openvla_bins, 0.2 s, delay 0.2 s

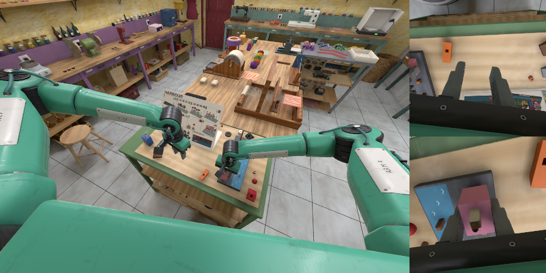R 110 195 724, 0 65 76, -90 -33 28, 36. L -112 78 615, 0 64 77, -79 -47 40, 36. Base. Camera 754, 0 -65 -76

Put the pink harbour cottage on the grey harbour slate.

128 128 128 128 128 128 60 128 128 128 128 128 128 84 128 128 128
